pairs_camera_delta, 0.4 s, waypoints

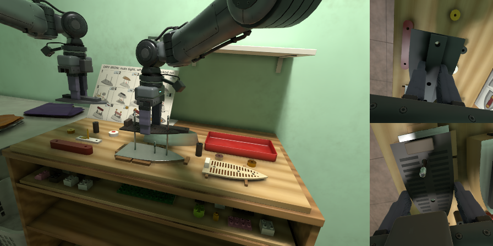R -104 8 594, -7 95 32, 23 -29 93, 75. L -350 -93 642, -7 95 31, 23 -29 93, 22. Base. Camera 321, 7 -95 -31

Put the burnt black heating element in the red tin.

R: position x=+9 y=-75 z=-23 rotation rx=-0.1 ry=+0.0 rz=-0.1 grip=-10 | L: position x=+0 y=-2 z=+0 grip=-22 | base forward=+0 left=+0 turn_left=+0.0
